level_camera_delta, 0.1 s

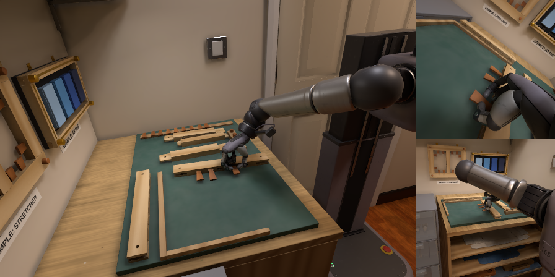R 50 424 583, 3 96 -27, -99 -1 -13, 5, tips 14 26 91, 15 50 92, 6 37 56, -8 35 50. Base. Camera 449, -4 46 88, 100 8 0

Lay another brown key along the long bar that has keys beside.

R500500500500500500498t500501500i500499500m500500500r500500500 B500500500
